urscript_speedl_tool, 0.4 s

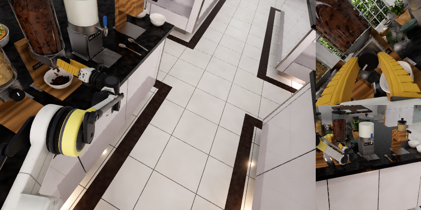R -333 614 659, -90 0 45, 37 56 74, 44. Camera 1681, 14 79 60, 99 -17 0

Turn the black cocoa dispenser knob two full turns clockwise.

speedl(in_tool([0.001, 0.001, 0.002, 0.00, 0.00, 2.09]), a=5)
rq_move(167)
